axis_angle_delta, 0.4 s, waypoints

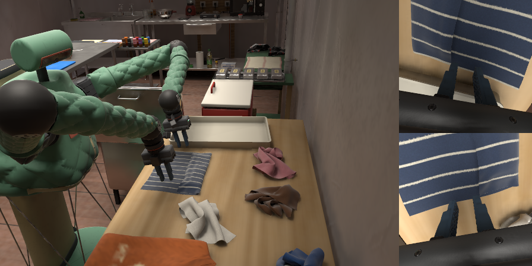R 555 -188 57, 22 -2 -98, 97 -9 22, 25. L 581 69 57, 21 -3 -98, -97 10 -21, 26. Base. Camera 799 -1165 746, -10 88 -46, 99 9 -4

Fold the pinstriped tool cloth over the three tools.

right position: -7.9 4.0 -1.5; rotation: 0.07 1.00 -0.01 11.8; gripper: 3.0
left position: -8.5 -2.4 -1.5; rotation: 0.12 0.99 0.01 11.3; gripper: 3.0
